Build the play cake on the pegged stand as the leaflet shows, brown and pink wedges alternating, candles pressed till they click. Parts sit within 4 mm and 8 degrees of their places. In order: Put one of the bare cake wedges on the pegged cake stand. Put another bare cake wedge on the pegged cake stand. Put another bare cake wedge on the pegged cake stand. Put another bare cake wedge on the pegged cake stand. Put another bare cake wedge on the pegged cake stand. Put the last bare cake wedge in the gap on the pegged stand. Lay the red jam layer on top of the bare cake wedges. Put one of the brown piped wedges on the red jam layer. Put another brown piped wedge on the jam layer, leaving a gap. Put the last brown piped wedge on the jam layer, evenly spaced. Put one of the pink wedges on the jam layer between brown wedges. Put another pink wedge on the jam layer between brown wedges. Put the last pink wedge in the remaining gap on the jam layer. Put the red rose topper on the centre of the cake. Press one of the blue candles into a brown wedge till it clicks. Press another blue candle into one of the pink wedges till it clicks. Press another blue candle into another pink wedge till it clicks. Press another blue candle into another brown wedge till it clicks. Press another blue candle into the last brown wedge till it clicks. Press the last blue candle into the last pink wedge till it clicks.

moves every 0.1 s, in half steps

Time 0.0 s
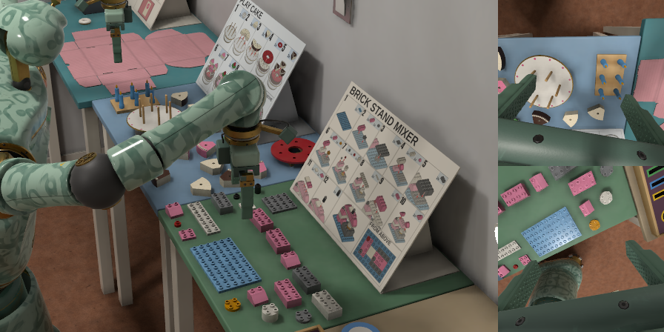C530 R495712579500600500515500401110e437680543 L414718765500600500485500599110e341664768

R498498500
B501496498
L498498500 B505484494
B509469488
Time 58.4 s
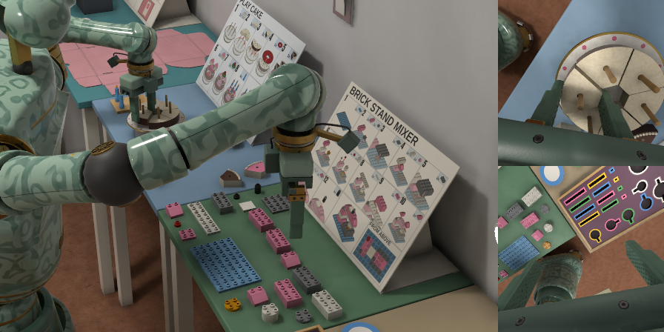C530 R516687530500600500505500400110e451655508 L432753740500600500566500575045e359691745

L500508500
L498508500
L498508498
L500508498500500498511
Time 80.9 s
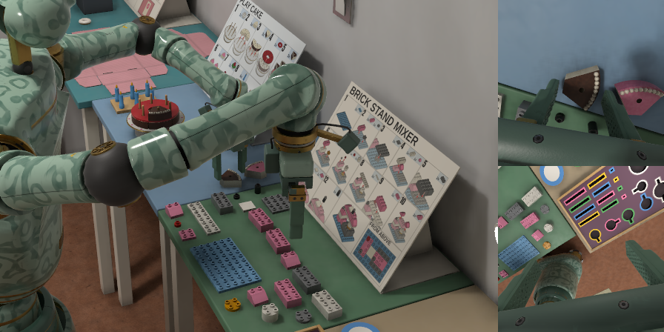C530 R516687530500600500505500400110e451655508 L489764683500600500586500551056e436692730

L500522500500500500500
L500508500500500500484
L498500500
L498496500
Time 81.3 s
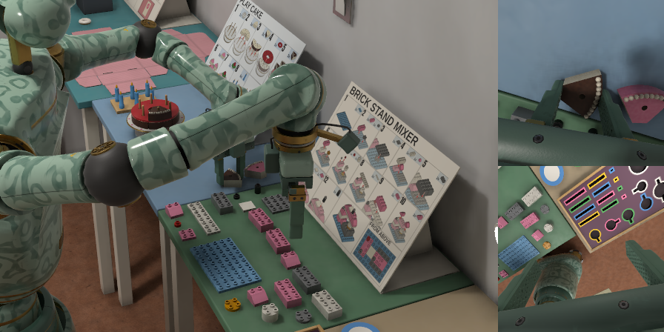C530 R516687530500600500505500400110e451655508 L489767683500600500586500551045e436693730

hold
hold
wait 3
L498490500
L498474500
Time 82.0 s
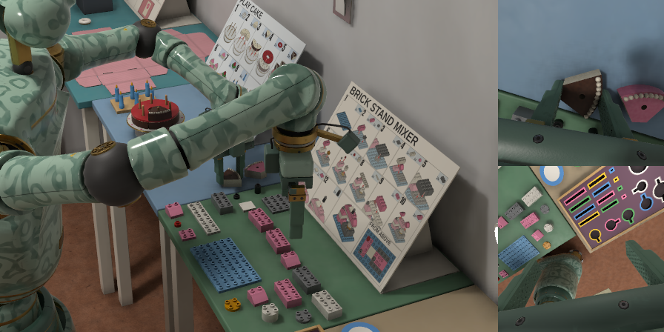C530 R516687530500600500505500400110e451655508 L489767683500600500586500551045e436693730

L498446500
L497418504
L486402520498496500500
L473400540498494502500
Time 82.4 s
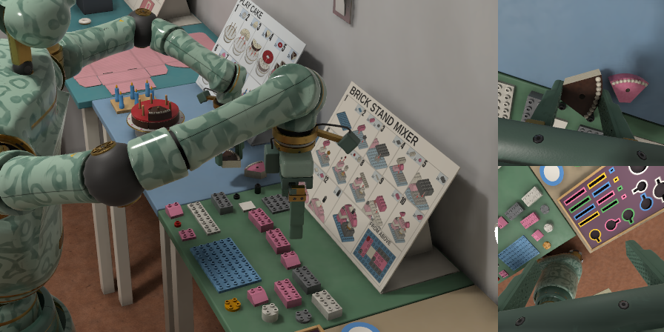C530 R516687530500600500505500400110e451655508 L488751684501600500586499552045e433686733

L456412568500492502500
L442430591500490502500
L436458604500488502500
L432482609500486502500
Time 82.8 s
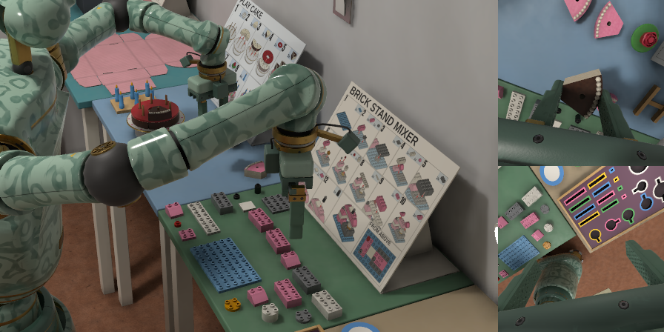C530 R516687530500600500505500400110e451655508 L477737702501600499582500558045e416681743

L433496611500486502500
L431500611500486502500
L431500611500486500500
L431502611500488500500
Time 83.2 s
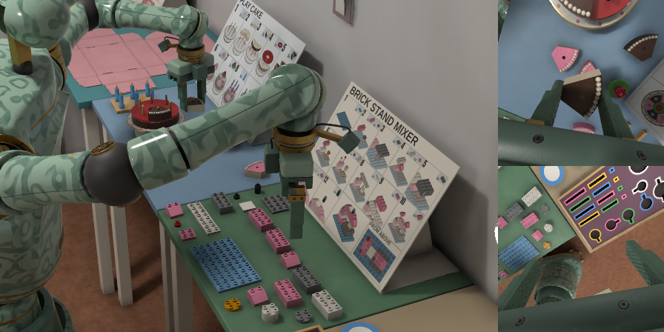C530 R516687530500600500505500400110e451655508 L465736722500600499576500565045e394684749

L433502613502488502500
L435502611502486502500e421516499
Re502502500 L439510598500488500500e433520496
L447516583500490500500
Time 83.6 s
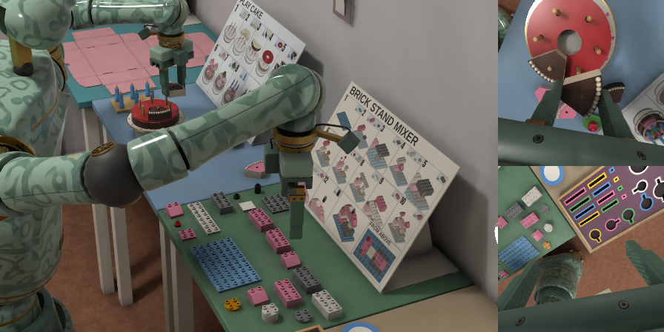C530 R516687530500600500505500400110e451655508 L450737748500600499569500572045e377687749

L466514556
L479510531502496502500
L493504511
hold
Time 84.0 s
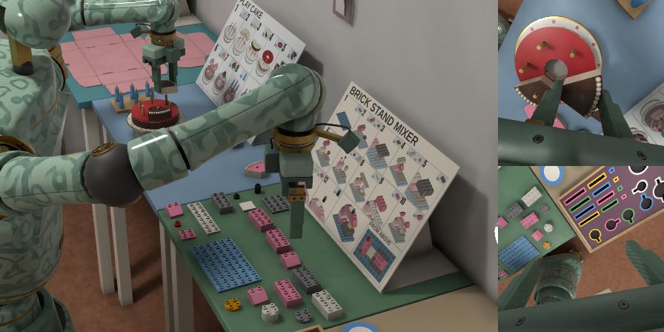C530 R516687530500600500505500400110e451655508 L446739756500600500567500574045e373688749

hold
L498500500
L500504500
L500508500
L500508500
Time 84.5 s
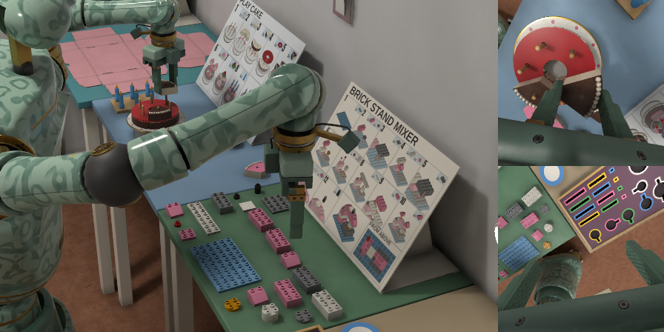C530 R516687530500600500505500400110e451655508 L446740756500600500567500574045e373688749

L498510500
L498510500
L500510500
L500510500
